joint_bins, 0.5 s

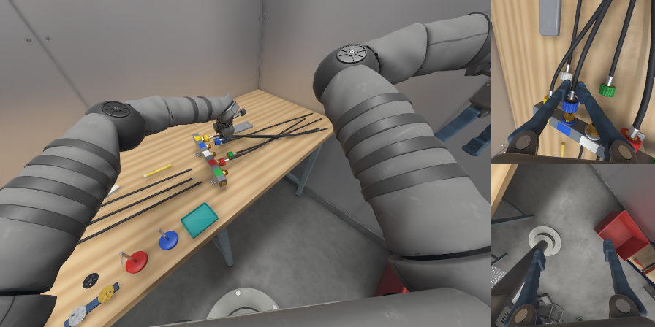R joints 106 -9 74 107 23 129 31, 351 -531 310, 0 0 -100, 0 -100 0, 124. L joints 97 1 -119 53 -114 70 -28, 761 34 80, 46 10 -88, -81 -37 -46, 11. Camera 100 -8 578, 69 -7 -72, -10 -99 0

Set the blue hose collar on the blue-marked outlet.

128 128 128 128 128 128 128 255 129 134 127 138 125 125 134 0
